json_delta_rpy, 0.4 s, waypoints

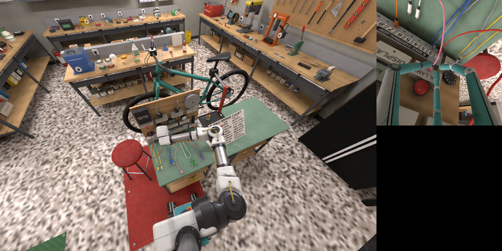R 677 31 184, 49 9 -87, -16 99 1, 19, tips 0 -26 198, 5 3 200, -15 1 202. Base. Camera 13 -26 1167, 57 -17 -80, -30 -95 -1

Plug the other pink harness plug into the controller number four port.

{"arm": {"position": {"x": -105.0, "y": -20.8, "z": -1.2}, "rotation": {"roll": 6.0, "pitch": 13.6, "yaw": -28.5}, "thumb": {"thumb_x": 0.0, "thumb_y": -2.3, "thumb_z": 1.6}, "index": {"index_x": -0.3, "index_y": -0.1, "index_z": -0.1}, "middle": {"middle_x": -0.4, "middle_y": 1.0, "middle_z": 0.5}}, "base": {"forward": 0.2, "left": 0.4, "turn_left": 0.0}}
